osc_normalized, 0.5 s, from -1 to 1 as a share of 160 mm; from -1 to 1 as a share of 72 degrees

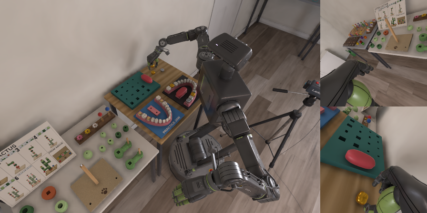R 318 -557 66, 0 1 -100, 95 33 0, 28, tips 15 17 124, 15 76 125, 6 43 74, -10 40 66, -21 39 59. L 333 485 328, 0 0 -100, -100 0 0, 96, tips 15 12 123, 21 -106 124, 4 -106 125, -13 -107 122, -28 -104 102. Base. Camera 487 647 1124, -12 -59 -80, -98 18 1

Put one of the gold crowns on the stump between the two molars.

[0.000, -0.017, -0.100, 0.003, 0.001, -0.061, 0.41, 0.000, 0.000, 0.000, 0.000, 0.000, 0.000, 0.000, 0.000, 0.000, 0.000, 0.000, 0.000, 0.000, 0.000, 0.000, 0.000, -0.001, 0.000, 0.000, 0.000, 0.000, -1.00, 0.000, 0.000, 0.000, 0.000, 0.000, 0.000, 0.000, 0.000, 0.000, 0.000, 0.000, 0.000, 0.000, 0.000, 0.000, 0.000, 0.000, 0.000]
